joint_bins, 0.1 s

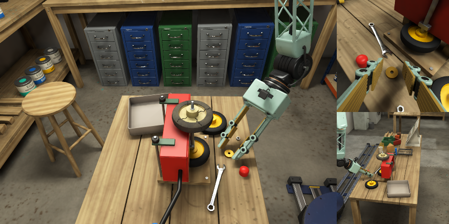R joints 32 57 137 116 54 -18, 636 -89 795, 55 51 -66, 68 -73 0, 50. Torso joints 144. Base. Camera 764 428 1453, 11 -72 -69, -99 -9 -7

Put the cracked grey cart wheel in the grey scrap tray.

128 121 130 125 126 134 73 128 128 128 128
